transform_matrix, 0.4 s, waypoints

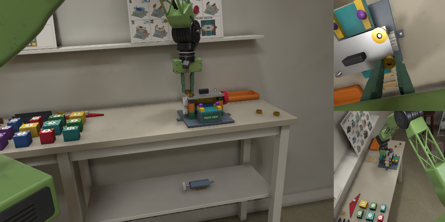R 898 10 109, 0 0 -100, -65 76 0, 24. Base. Camera -22 -498 382, 79 53 -32, 54 -84 -5
matrix: -0.757 -0.654 0.001 0.898 -0.654 0.757 0.003 0.010 -0.003 0.002 -1.000 0.109; gripper: 0.024
base: 0.000 0.000 0.000

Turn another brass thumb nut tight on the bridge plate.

matrix: -0.762 -0.647 0.001 0.898 -0.647 0.762 0.004 0.010 -0.003 0.002 -1.000 0.109; gripper: 0.039
